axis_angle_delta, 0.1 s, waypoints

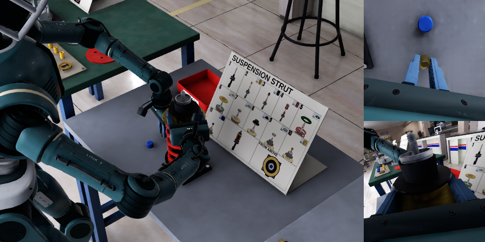R 502 0 970, 13 99 0, 99 -13 0, 80. L 472 168 772, -1 1 -100, -17 99 2, 18. Base. Camera 147 -1304 2022, 20 75 -63, 96 -29 -4

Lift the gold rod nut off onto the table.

right position: 0.0 0.0 0.1; rotation: -0.98 0.16 -0.11 0.2
left position: 0.0 0.0 -1.4; rotation: -0.28 -0.94 0.19 0.3; gripper: 0.9
base: 0.0 0.0 0.0
